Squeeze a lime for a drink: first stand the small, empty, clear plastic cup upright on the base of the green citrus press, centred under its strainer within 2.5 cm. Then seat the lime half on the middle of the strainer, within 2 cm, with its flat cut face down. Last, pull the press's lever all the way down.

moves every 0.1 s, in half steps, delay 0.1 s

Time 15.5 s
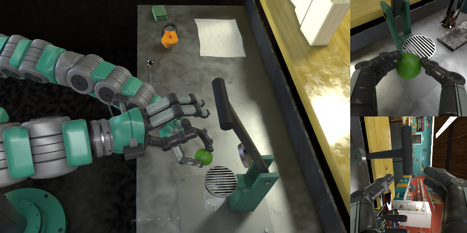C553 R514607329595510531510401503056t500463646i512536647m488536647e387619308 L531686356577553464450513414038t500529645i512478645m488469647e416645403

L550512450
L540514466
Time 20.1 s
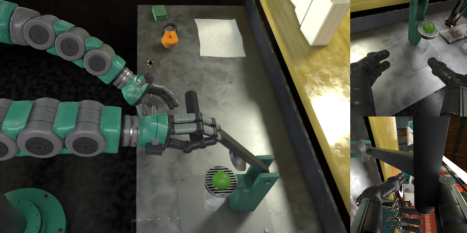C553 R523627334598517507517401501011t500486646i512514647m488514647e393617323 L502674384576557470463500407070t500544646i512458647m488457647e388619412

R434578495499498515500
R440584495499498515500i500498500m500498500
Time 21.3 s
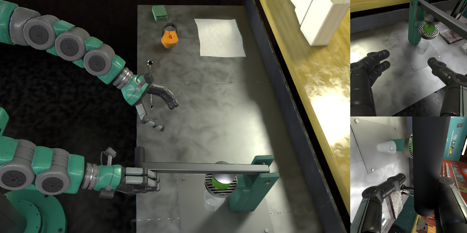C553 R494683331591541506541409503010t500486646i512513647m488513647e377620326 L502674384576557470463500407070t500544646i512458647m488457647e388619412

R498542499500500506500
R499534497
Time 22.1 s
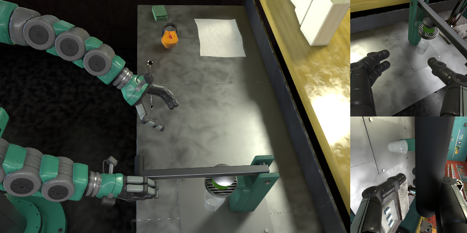C553 R494694331589545506545411503012t500486646i512515646m488515647e381624327 L502674384576557470463500407070t500544646i512458647m488457647e388619412

R503514499i500497500m500496500
Ri500496500
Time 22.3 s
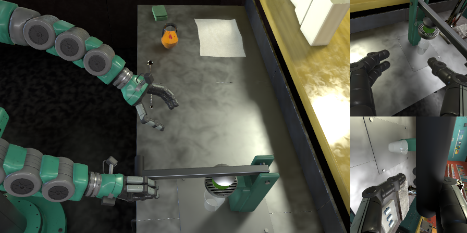C553 R494694331589545507545411504013t500486646i512516646m488517647e381625327 L502674384576557470463500407070t500544646i512458647m488457647e388619412

Ri500495500m500494499
Ri500494500m500493499
Rm500492498
Ri500493499m500492498
hold
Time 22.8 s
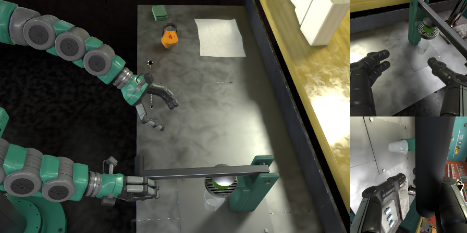C553 R494694331589545507545411503013t500486646i512516647m488515647e381624327 L502674384576557470463500407070t500544646i512458647m488457647e388619412

Ri500493498m500493498
Ri500493498
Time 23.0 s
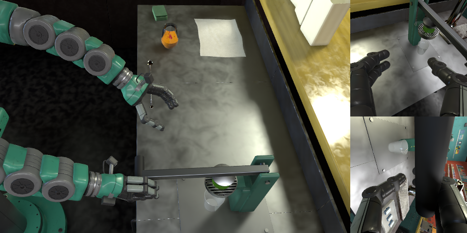C553 R494694331589545507545411503012t500486646i512515647m488514647e381624327 L502674384576557470463500407070t500544646i512458647m488457647e388619412

Ri500493498
Rm500494499
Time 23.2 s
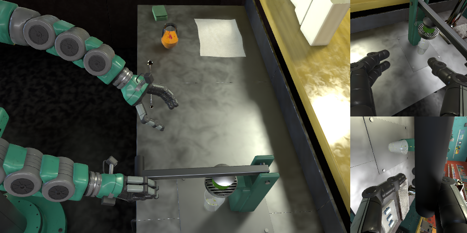C553 R494694331589546507545411503011t500486646i512514647m488513646e381624327 L502674384576557470463500407070t500544646i512458647m488457647e388619412

hold
hold
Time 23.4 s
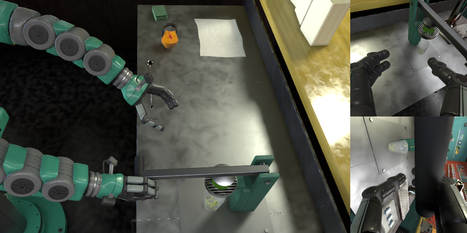C553 R494694331589546507545411503010t500486646i512513647m488513646e381624327 L502674384576557470463500407070t500544646i512458647m488457647e388619412

Ri500494499
hold
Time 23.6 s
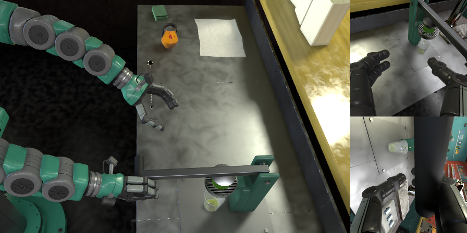C553 R494694331589546507545411503010t500486646i512513646m488513646e381624327 L502674384576557470463500407070t500544646i512458647m488457647e388619412

hold
hold
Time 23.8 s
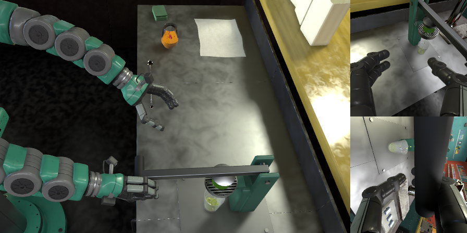C553 R494694331589546507545411503010t500486646i512513647m488513646e381624327 L502674384576557470463500407070t500544646i512458647m488457647e388619412

hold
hold
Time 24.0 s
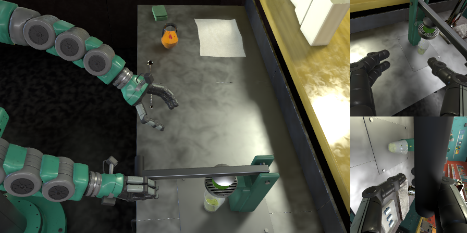C553 R494694331589546507545411503010t500486646i512513647m488513646e381624327 L502674384576557470463500407070t500544646i512458647m488457647e388619412

Rm500495500
hold
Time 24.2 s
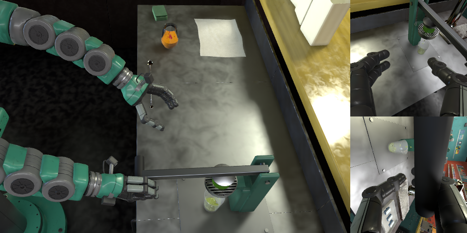C553 R494694331589546507545411503010t500486646i512513647m488513646e381624327 L502674384576557470463500407070t500544646i512458647m488457647e388619412

hold
hold
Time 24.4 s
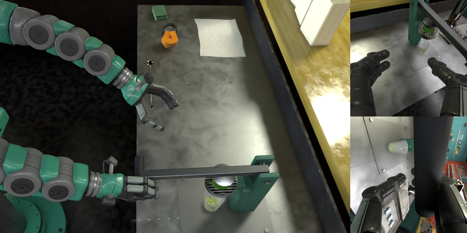C553 R494694331589546507545411503010t500486646i512513647m488513647e381624327 L502674384576557470463500407070t500544646i512458647m488457647e388619412

Rm500494498
hold
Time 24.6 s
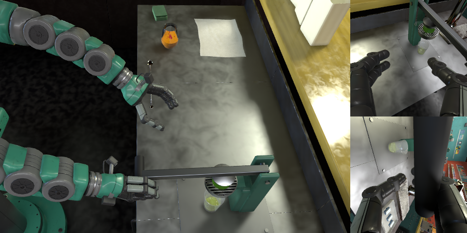C553 R494694331589546507545411503010t500486646i512512647m488514648e381624327 L502674384576557470463500407070t500544646i512458647m488457647e388619412

Ri500495499
Rm500494498
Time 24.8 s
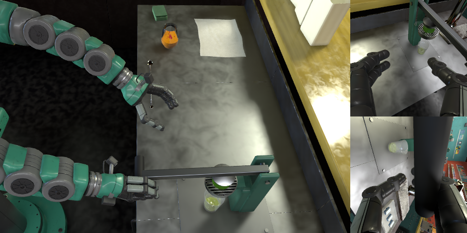C553 R494694331589546507545411503010t500486646i512512647m488513647e381624327 L502674384576557470463500407070t500544646i512458647m488457647e388619412

R501510498
R501502498m500495499
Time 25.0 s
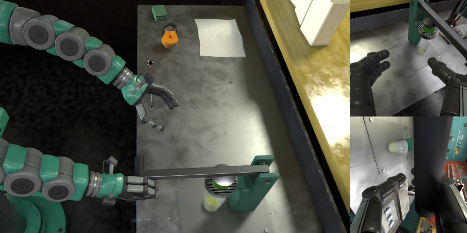C553 R494694331589546507545411503010t500486646i512512647m488512646e381624327 L502674384576557470463500407070t500544646i512458647m488457647e388619412

R503484499
R503462499500500494500
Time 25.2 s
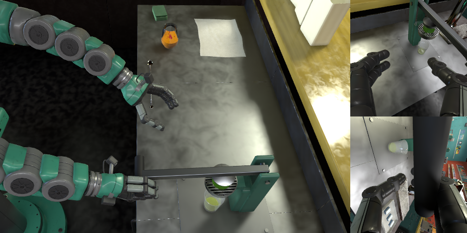C553 R494693331589546507546411504008t500486646i512512646m488511646e381624327 L502674384576557470463500407070t500544646i512458647m488457647e388619412

R506436500502500490500i500499500m500499500
R511414500500500487500
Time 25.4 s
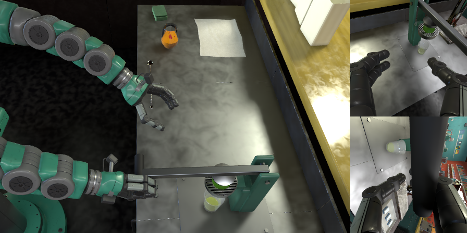C553 R494689331589545507545411503006t500486646i512509646m488509646e380623326 L502674384576557470463500407070t500544646i512458647m488457647e388619412

R516400502500500487500i500501500m500501500
R523396502501500485500i500502500m500502500
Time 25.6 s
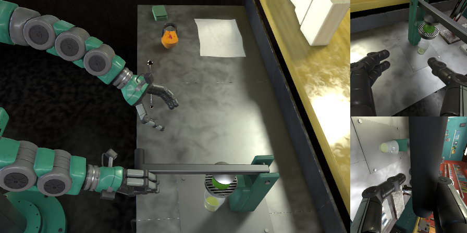C553 R495681331591541507541409503006t500486646i512509646m488509646e378620325 L502674384576557470463500407070t500544646i512458647m488457647e388619412

R529400502501500485500t500498500i500504501m500504501
R535404502501500485500i500505501m500505501
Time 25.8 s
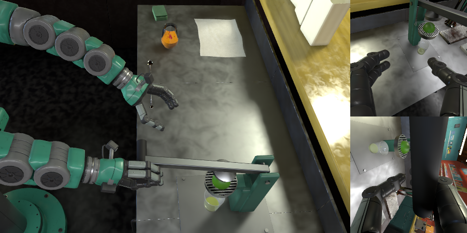C553 R498669331592537507537407503007t500486646i512510646m488510646e376617323 L502674384576557470463500407070t500544646i512458647m488457647e388619412

R541404504501500485500t500496500i500507501m500507501
R545408504500502487500i500507500m500507500
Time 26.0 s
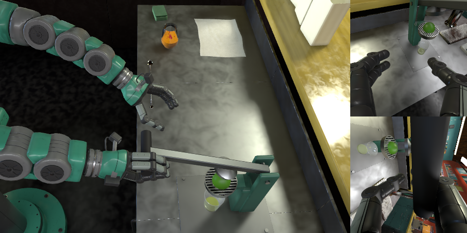C553 R502659332594533507533406502011t500485646i512513647m488513647e377615322 L502674384576557470463500407070t500544646i512458647m488457647e388619412

R552406504501502485500t500496500i500507500m500507500
R556414504501500485500t500496500i500507499m500507499
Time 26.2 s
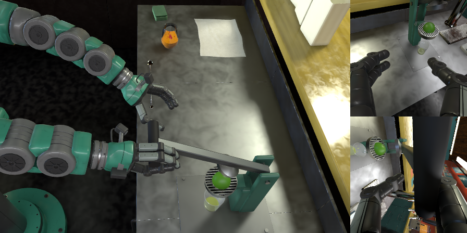C553 R507649332595530507530405502017t500483646i512517647m488517647e379614321 L502674384576557470463500407070t500544646i512458647m488457647e388619412

R561418508499500485500t500495500i500506499m500507499
R566420507500500483500t500495500i500506499m500506499
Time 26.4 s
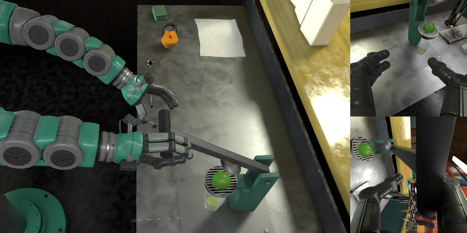C553 R513640332596526507526403502024t500481646i512521647m488521647e383614320 L502674384576557470463500407070t500544646i512458647m488457647e388619412

R567428508502500484500t500495500i500506500m500506500
R566438505501502485500t500496500i500506500m500505500
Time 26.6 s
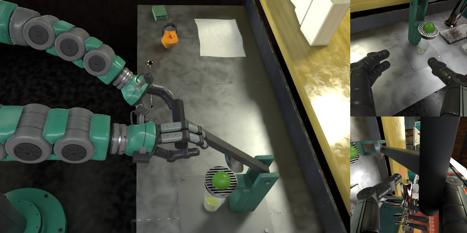C553 R520632333597522508522402502030t500478646i512525646m488525646e389616320 L502674384576557470463500407070t500544646i512458647m488457647e388619412

R559446502500504487500t500494500i500507500m500506500
R554458503500504487500i500505500m500505500
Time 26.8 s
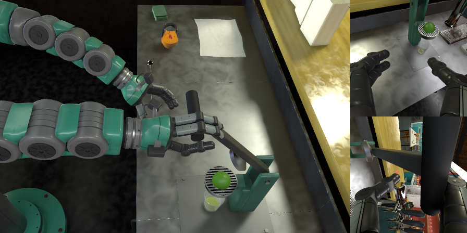C553 R527625334598518508518402501037t500475646i512529646m488528646e396620322 L502674384576557470463500407070t500544646i512458647m488457647e388619412

R545466499500502489500t500494500i500506500m500506500
R535478498499502491500i500503500
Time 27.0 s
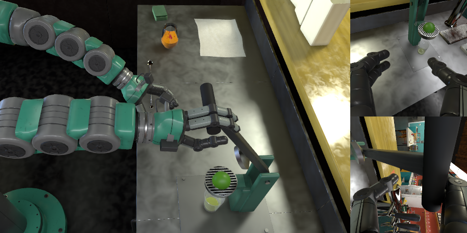C553 R532621334599515508515401501044t500472646i512532646m488532646e402623326 L502674384576557470463500407070t500544646i512458647m488457647e388619412

R523486500t500495500i500504500m500506500
R516492502500502494500t500496500m500503501
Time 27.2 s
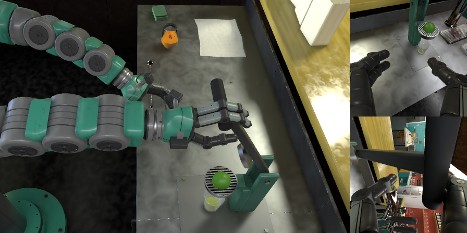C553 R536618334599513508513401501049t500469646i512535646m488535646e407627328 L502674384576557470463500407070t500544646i512458647m488457647e388619412

R504486501t500496500i500500501m500500501
R490474498m500497501
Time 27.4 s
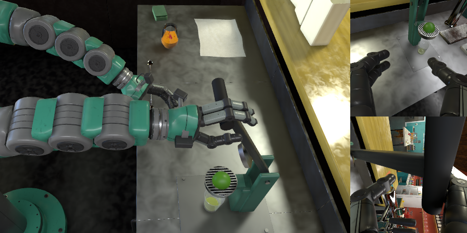C553 R538618335599512507512401501054t500466646i512537646m488538646e409628330 L502674384576557470463500407070t500544646i512458647m488457647e388619412

R471466498t500498500m500498500
R453464495i500499500m500499500
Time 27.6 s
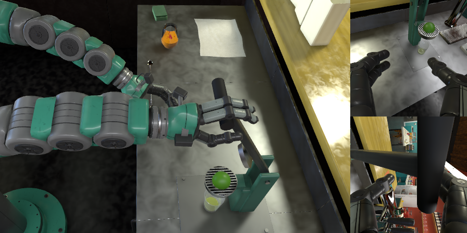C553 R537615335599511507511401501055t500465646i512536647m488537647e408627330 L502674384576557470463500407070t500544646i512458647m488457647e388619412

R440472495
R431482496
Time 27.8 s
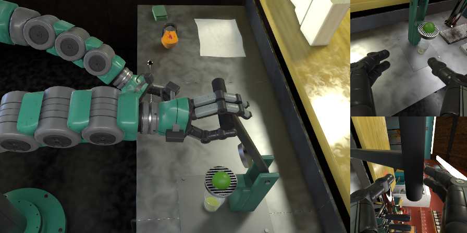C553 R532611334599510507510400501055t500464646i512536647m488536647e403623328 L502674384576557470463500407070t500544646i512458647m488457647e388619412

R427490495
R430492493
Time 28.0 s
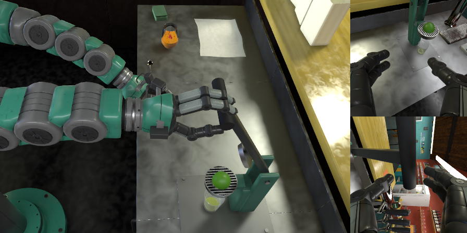C553 R525609334599509507509400501055t500464646i512536647m488536647e394617324 L502674384576557470463500407070t500544646i512458647m488457647e388619412

R441494493
R450494497
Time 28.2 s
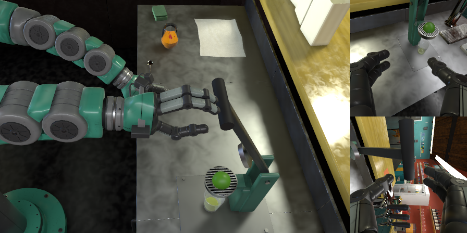C553 R517608333599509506509400501055t500464646i512535647m488536647e386611322 L502674384576557470463500407070t500544646i512458647m488457647e388619412

R465496498
R483500500
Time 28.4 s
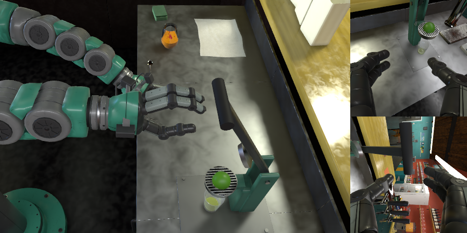C553 R512607333599509507509400501055t500464646i512535647m488536647e380608321 L502674384576557470463500407070t500544646i512458647m488457647e388619412

R497500497
hold
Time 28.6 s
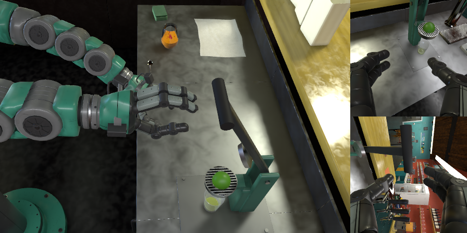C553 R509607333599510507510400501055t500464646i512535647m488536647e378607320 L502674384576557470463500407070t500544646i512458647m488457647e388619412

hold
hold
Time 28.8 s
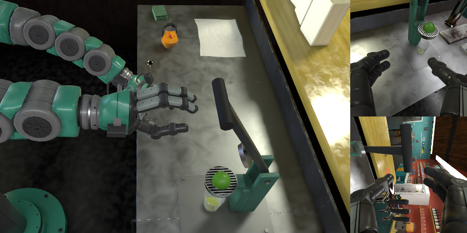C553 R509607332599510507510401500055t500464646i512535647m488536647e378607320 L502674384576557470463500407070t500544646i512458647m488457647e388619412

hold
hold
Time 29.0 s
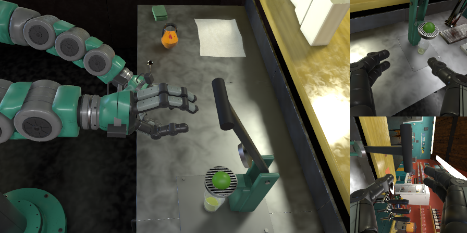C553 R509607332599510507510401501055t500464646i512535647m488536647e378607320 L502674384576557470463500407070t500544646i512458647m488457647e388619412

hold
hold
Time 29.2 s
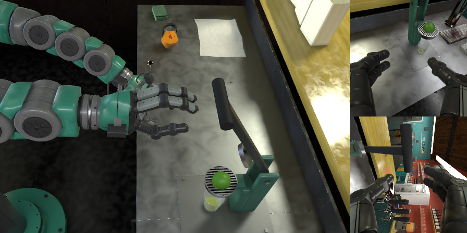C553 R509607332599510507510401501055t500464646i512535647m488536647e378607320 L502674384576557470463500407070t500544646i512458647m488457647e388619412

hold
hold
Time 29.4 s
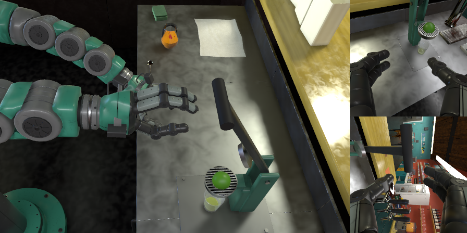C553 R509607332599510507510401501055t500464646i512535647m488536647e378607320 L502674384576557470463500407070t500544646i512458647m488457647e388619412

hold
hold
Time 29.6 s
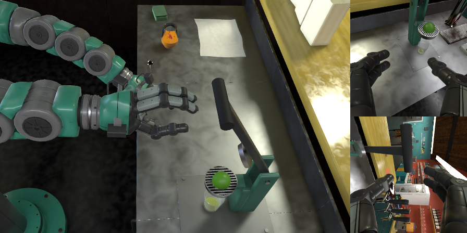C553 R509607332599510507510401501055t500464646i512535647m488536647e378607320 L502674384576557470463500407070t500544646i512458647m488457647e388619412

hold
hold
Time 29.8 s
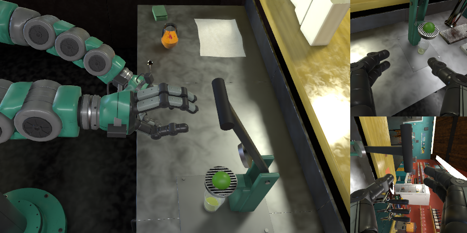C553 R509607332599510507510401501055t500464646i512535647m488536647e378607320 L502674384576557470463500407070t500544646i512458647m488457647e388619412

hold
hold
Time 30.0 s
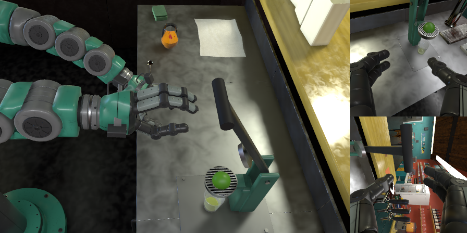C553 R509607332599510507510401501055t500464646i512535647m488536647e378607320 L502674384576557470463500407070t500544646i512458647m488457647e388619412

done
